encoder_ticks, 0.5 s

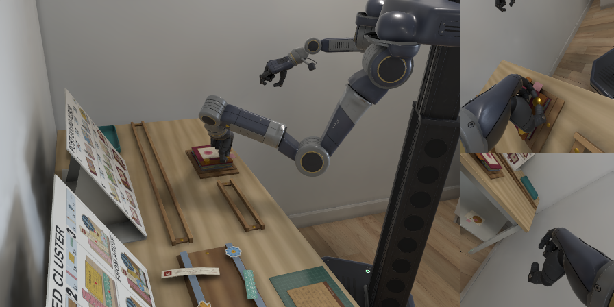R joints 105 75 -101 110 82 -33 -36, 436 -396 141, 33 -17 -93, 83 53 20, 20, tips 16 23 106, 17 72 107, 6 44 74, -10 40 66, -21 39 59. L joints 7 32 -7 72 42 -101 -80, 496 110 33, 0 1 -100, -1 100 1, 8, tips 19 -31 106, 18 -62 108, 7 -45 63, -10 -43 56, -22 -42 51. Torso joints 590. Base. Camera 235 1258 639, 19 -88 -44, -97 -23 4
3247,2905,894,3297,2976,1668,1642,20,16,23,106,17,72,107,6,44,74,-10,40,66,-21,39,59,2122,2417,1963,2871,2522,903,1136,8,19,-31,106,18,-62,108,7,-45,63,-10,-43,56,-22,-42,51,590,0,0,2048

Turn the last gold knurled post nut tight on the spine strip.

3246,2905,894,3297,2977,1668,1642,19,16,23,106,16,72,107,6,44,74,-10,40,66,-21,39,60,2120,2403,1969,2889,2514,918,1163,11,19,-28,107,18,-64,108,7,-44,64,-10,-43,56,-21,-42,51,590,0,0,2048
